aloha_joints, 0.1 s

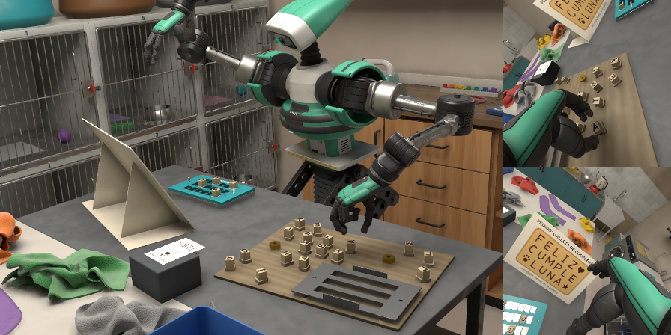R joints 127 38 -68 94 -96 107 -127, 479 -131 424, 0 0 -100, 100 0 0, 96, tips 15 -12 123, 21 106 124, 4 106 125, -13 107 122, -28 104 102. L joints 113 107 -104 93 118 -71 -63, 375 532 71, 1 0 -100, -72 69 0, 31, tips 15 -24 124, 24 -70 125, 6 -70 125, -10 -40 66, -21 -39 60. Torso joints 225. Base. Camera 1272 1498 667, -52 -80 -32, -83 56 -6
[1.976, 1.874, -1.823, 1.626, 2.062, -1.233, -1.105, 0.32, 0.015, -0.024, 0.124, 0.024, -0.070, 0.125, 0.006, -0.070, 0.125, -0.010, -0.040, 0.066, -0.021, -0.039, 0.060, 2.216, 0.671, -1.186, 1.642, -1.669, 1.870, -2.208, 1.00, 0.015, -0.012, 0.123, 0.021, 0.106, 0.124, 0.004, 0.106, 0.125, -0.013, 0.107, 0.122, -0.028, 0.104, 0.102, 0.225, 0.000, 0.000, 0.000]

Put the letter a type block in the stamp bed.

[1.971, 1.866, -1.838, 1.620, 2.065, -1.213, -1.111, 0.32, 0.015, -0.024, 0.124, 0.024, -0.070, 0.125, 0.006, -0.070, 0.125, -0.010, -0.040, 0.066, -0.022, -0.039, 0.059, 2.217, 0.671, -1.186, 1.642, -1.669, 1.870, -2.208, 1.00, 0.015, -0.012, 0.123, 0.021, 0.106, 0.124, 0.004, 0.106, 0.125, -0.013, 0.107, 0.122, -0.028, 0.104, 0.102, 0.225, 0.000, 0.000, 0.000]
